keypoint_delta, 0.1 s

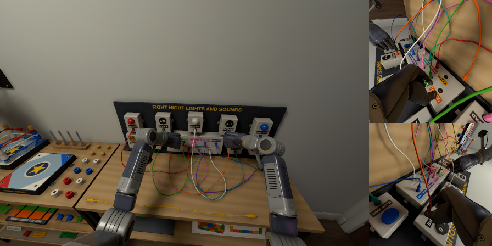R 239 436 547, 16 32 93, -96 26 8, 0, tips 17 42 124, 16 58 125, 7 45 65, -10 42 57, -22 41 52. L -64 486 564, -9 57 81, -96 -26 8, 8, tips 15 -31 124, 15 -63 126, 6 -44 74, -10 -40 66, -21 -39 60. Base. Camera 627, 0 54 84, 100 0 0

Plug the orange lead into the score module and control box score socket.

R502500505503497500503497501t500506498i501494498m500500500r500500500l501500500 L500500501501501500501501500t500500500i500499500m500500500r500500501l501500500 B500500500
